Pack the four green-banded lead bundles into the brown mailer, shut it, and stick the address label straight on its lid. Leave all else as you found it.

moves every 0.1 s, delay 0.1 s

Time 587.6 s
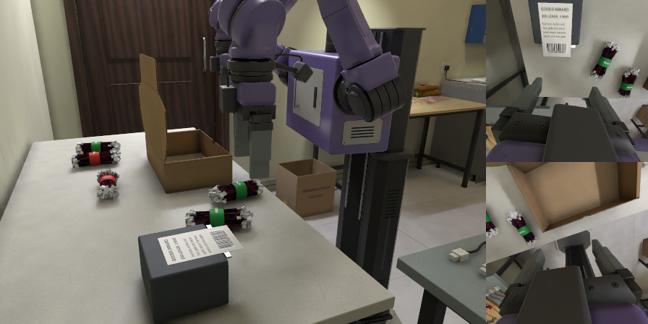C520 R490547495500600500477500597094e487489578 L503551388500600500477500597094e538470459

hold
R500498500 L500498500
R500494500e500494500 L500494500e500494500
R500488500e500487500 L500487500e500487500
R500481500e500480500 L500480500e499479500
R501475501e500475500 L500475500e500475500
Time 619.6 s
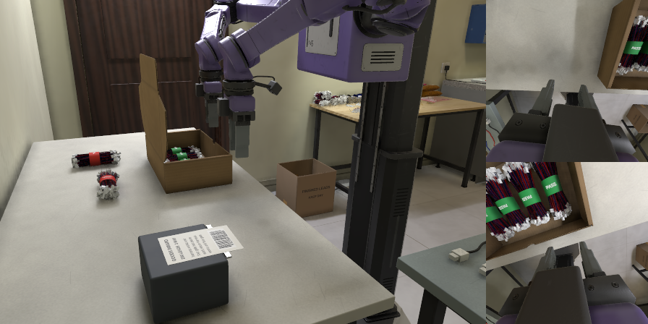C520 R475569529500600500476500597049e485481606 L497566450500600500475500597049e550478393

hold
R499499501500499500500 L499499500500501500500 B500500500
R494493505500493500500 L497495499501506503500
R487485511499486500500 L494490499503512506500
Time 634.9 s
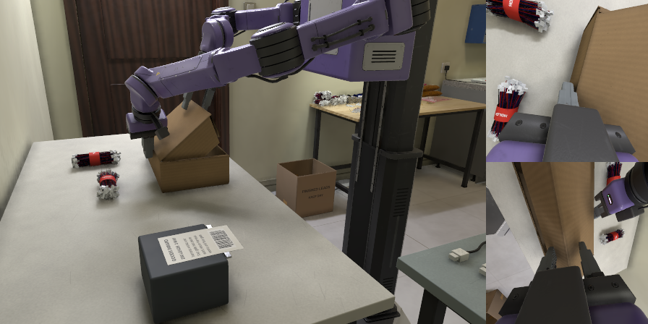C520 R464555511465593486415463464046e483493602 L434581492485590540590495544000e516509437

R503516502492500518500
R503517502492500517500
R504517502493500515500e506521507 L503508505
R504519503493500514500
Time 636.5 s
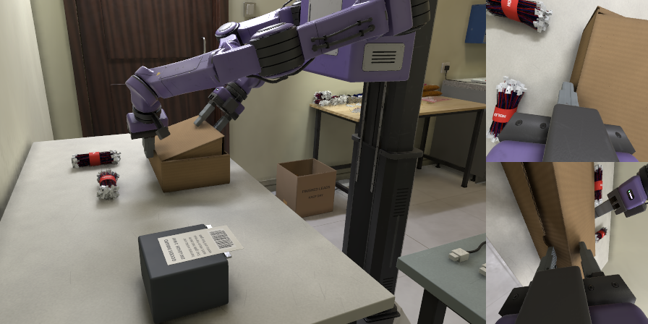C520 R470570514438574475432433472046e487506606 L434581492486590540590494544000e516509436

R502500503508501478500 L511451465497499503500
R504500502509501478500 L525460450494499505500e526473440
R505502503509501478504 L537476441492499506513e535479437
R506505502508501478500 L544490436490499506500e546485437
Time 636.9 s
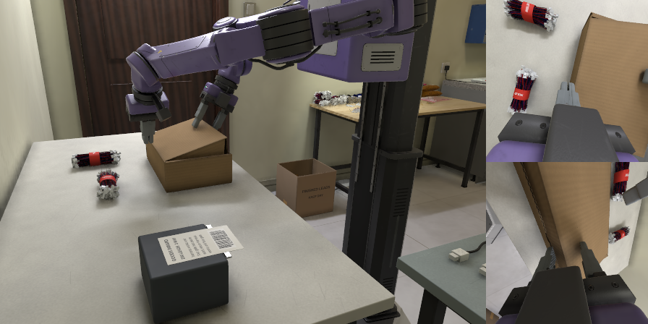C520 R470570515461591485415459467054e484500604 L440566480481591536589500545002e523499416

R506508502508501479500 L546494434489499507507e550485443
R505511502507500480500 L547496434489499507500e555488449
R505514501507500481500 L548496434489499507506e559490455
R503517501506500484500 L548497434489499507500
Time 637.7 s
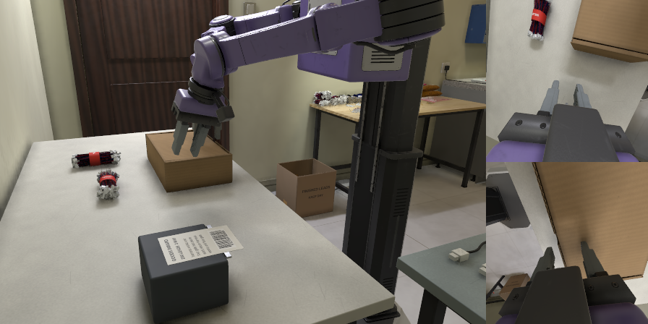C520 R473576516499600499407499464054e482500597 L470563438465593513586526545032e559492389

L541505430486499509500
L539508429485498509500
L537509429485498510500
L535512428485498510500
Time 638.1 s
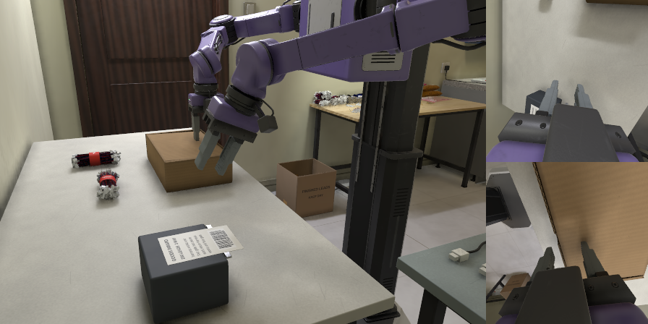C520 R473576516499600499407499464054e482500596 L485564414455589498581542540035e584491386

L533514430485498510500
L529513438486498509500
L524511449488498508500e529495508
Re501507499 L516507464492499505500
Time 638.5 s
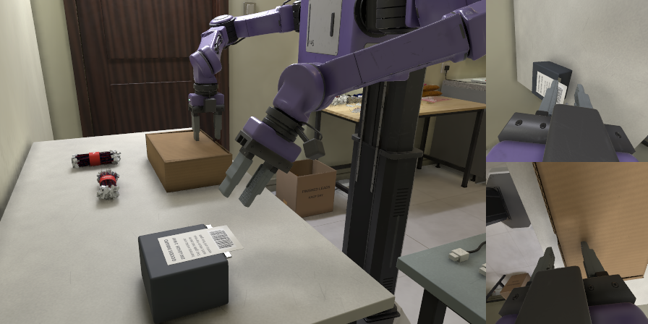C520 R473576516499600499407499464054e482500596 L497568390445581482574558533035e603490389

L509505478495499503500
L503502490
hold
hold
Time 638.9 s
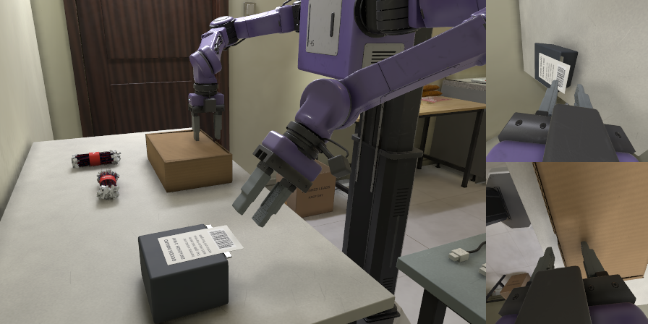C520 R473576516499600499407499464054e482501597 L501570380441577475571564529035e608489391

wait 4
L498500500
hold
hold
hold
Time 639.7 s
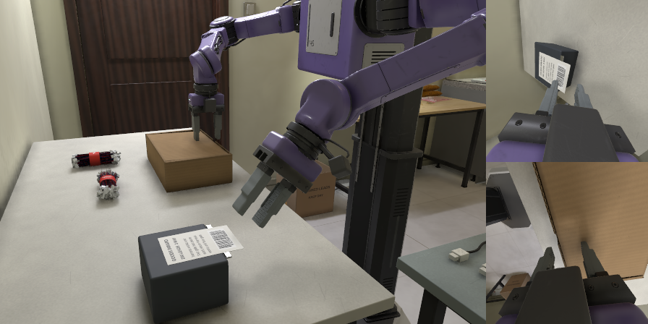C520 R473576516499600499407499464054e482501597 L501570380441577475571564529035e608489390

R499492505 L491510496
R495479512500500498509 L483518492500501500500
R482469526497500498500 L476521489
R469467539494500497508e516487545 L476515490
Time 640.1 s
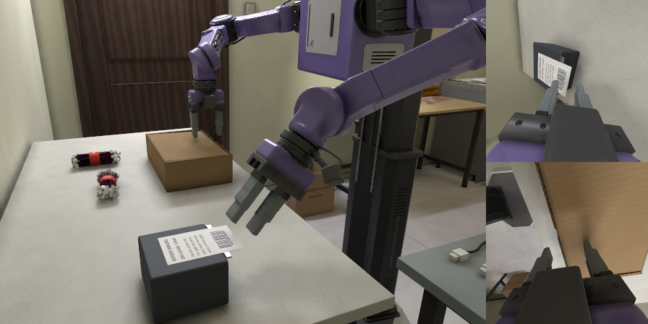C520 R471571519501600499407500464063e483498601 L497575378441577475571564529035e602490388

R461471551491500497500e523491552 L481508492
R458476556490500496508e526495549 L486501495
R456478557490500496500e525496541 L492492497
R457480554490500496505 L497484498500500500465
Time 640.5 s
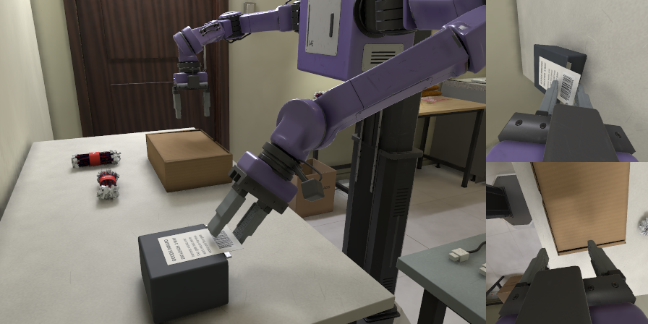C520 R457562537505599487407500464079e491495618 L491576376441577475571564529035e596491387

R462482547492500497500 L499485499
R469485538493500498500
R478490526495500498500
R487494516 L500498500
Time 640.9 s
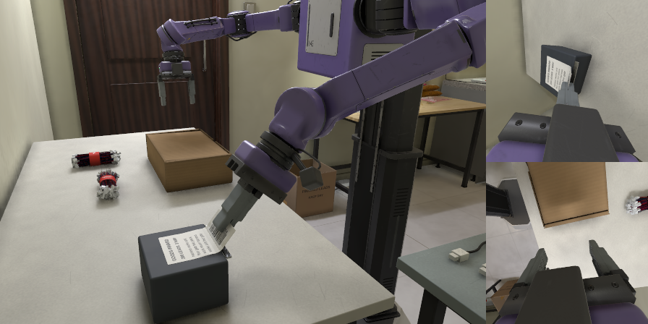C520 R445556551509597478407500464084e496493625 L491572375441577475571564529000e598491387

L497488499
R498499502 L495475498
L493461497
L493454499
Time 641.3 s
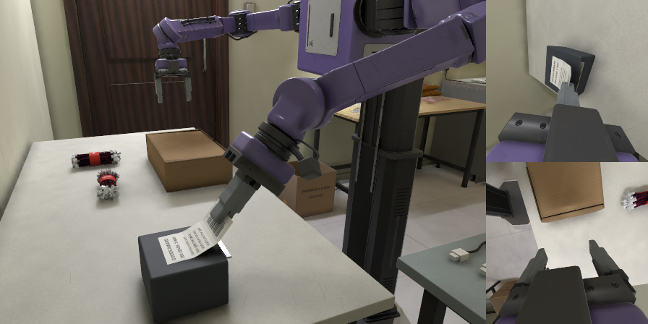C520 R443555553509597477407500464084e497493625 L490567375441577475571564529000e598491388

L493448509
L492450524
L488465545
L483483563
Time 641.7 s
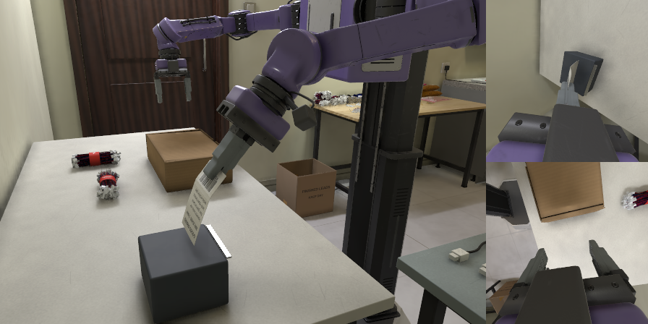C520 R443555553509597477407500464084e496493625 L487549381441577475571564529000e601490388

L479497575
L478502578
L478502579
L478501579500501500500e438504500
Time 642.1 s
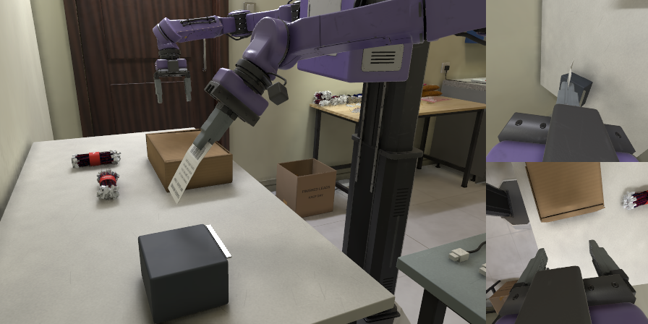C520 R443555553509597477407500464084e496493625 L480548404441577475571564529000e591490386

L478501579e431507505
L479502579e427508512
L478501579e424506519
L478500579e424506527
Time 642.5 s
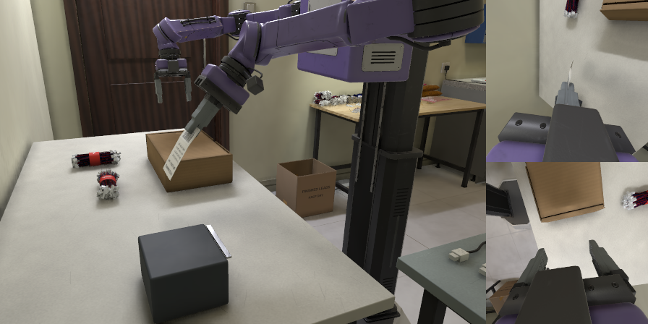C520 R443555553509597477407500464084e496493625 L471549435441577476572564528000e561492389

L479501579e424506537
L479501579500501501500e429505543
L479501579e434503549
L479500579e439504557
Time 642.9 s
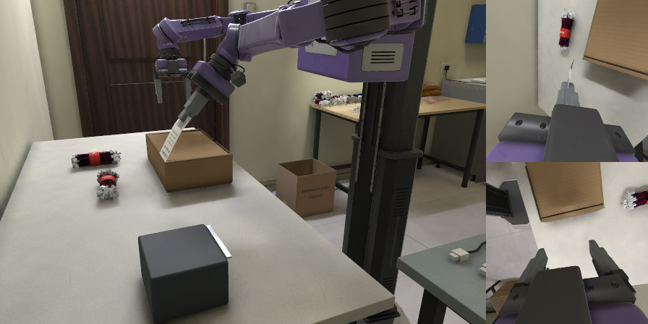C520 R443555553509597477407500464084e496493625 L463549462440576475571565527000e535494402

L479500579e446505561
L479501578e453506566
L482501570501501500500e464504560
L485500559e474503552
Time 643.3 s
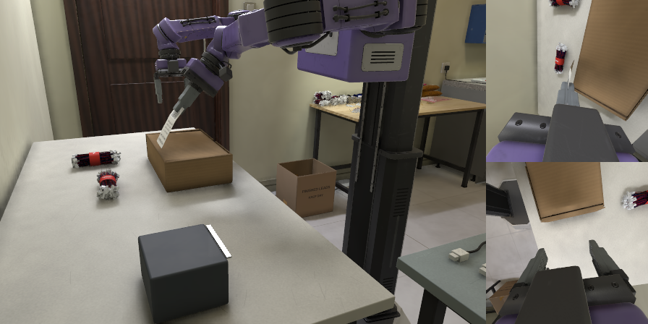C520 R443555553509597477407500464084e496493625 L456549486440576475571565527000e521495419

L490500540e484501537
L494500524e492502521
L497500510
hold
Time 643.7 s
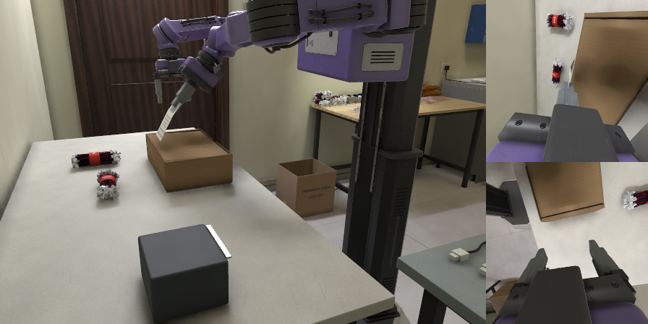C520 R443555553509597477407500464084e496493625 L453549500440577476571564527000e513496434

hold
L500500500
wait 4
L501500500
hold
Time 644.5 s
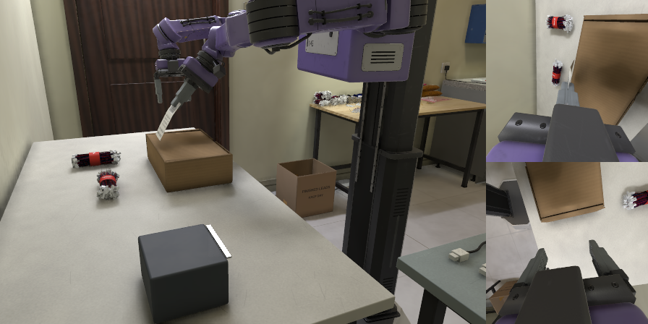C520 R443555553509597477407500464084e496493625 L452549500440576477571564527000e513496434

hold
hold
L506508501500498500500
L513516503500497500500
L519521506500497500500
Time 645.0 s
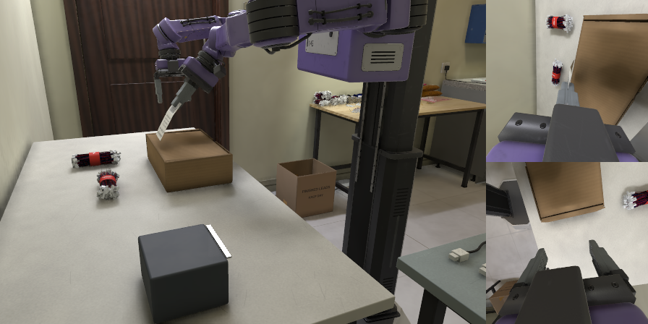C520 R443555553509597477407500464084e496493625 L453550500440576476571564528000e513496434

L521519508500498500500e500511505
L521519508
L520521508
L517523507
